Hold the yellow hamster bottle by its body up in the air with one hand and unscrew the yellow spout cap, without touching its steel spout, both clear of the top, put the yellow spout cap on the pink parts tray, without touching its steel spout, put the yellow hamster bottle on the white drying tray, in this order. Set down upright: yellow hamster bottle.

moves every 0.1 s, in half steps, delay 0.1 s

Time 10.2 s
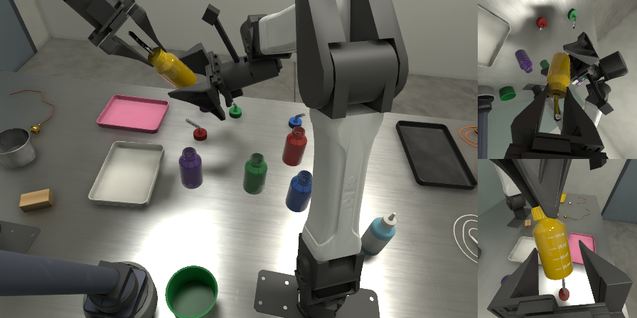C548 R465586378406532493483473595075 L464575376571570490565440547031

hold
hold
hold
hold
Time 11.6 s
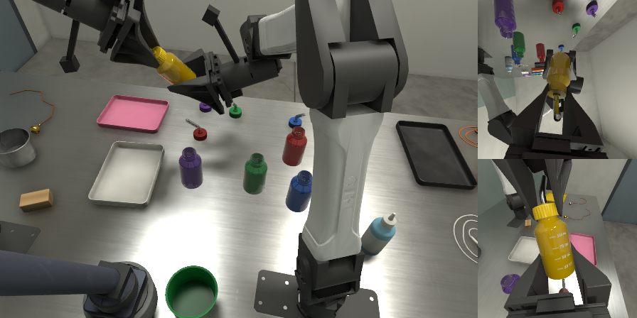C548 R465586378406532492483472595043 L464574375583552521490476597031

L498504492429400469500
L498502492429400471500
L498502492429400471500
L500502492429402471500
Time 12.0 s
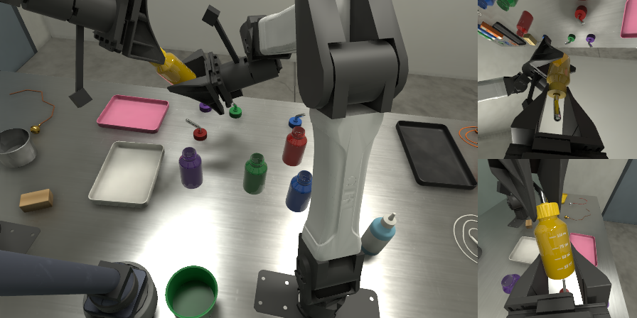C548 R465586377406532492483473595043 L464574375569552551430528566031

L502500492429402471500
L504500494429402471500
L506500494429404471500
L506498494431406469500
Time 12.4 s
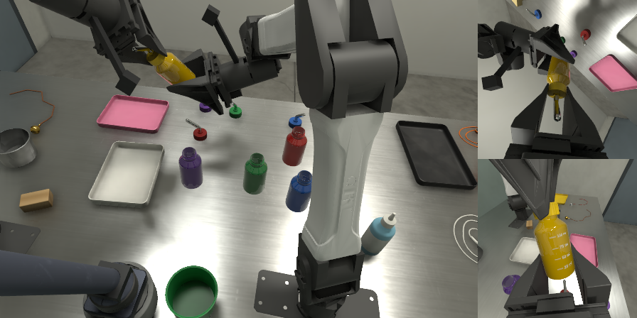C548 R465586377405531492483473595043 L464574375542567561420559489031

L506498494440416473500
L508496494452434477533
L508496494470460485500
hold
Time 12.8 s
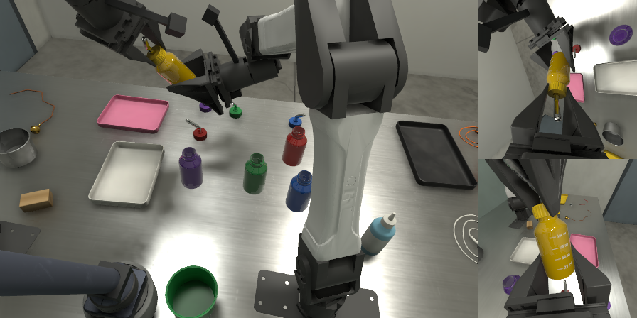C548 R465586377405531491483473595043 L464574375522584549457554427031

hold
L504498498500504500511
L498494500512526506500
L496488498526550512500
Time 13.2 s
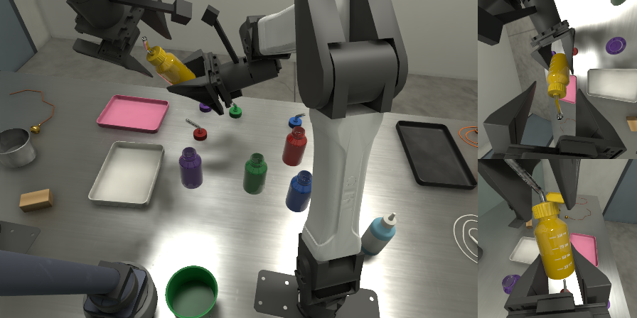C548 R465586377406532492483473595043 L464573375521586546464551422075

L498486498542572515500
L502486498552584521500
L504488498558592525500
L506492496558592525500
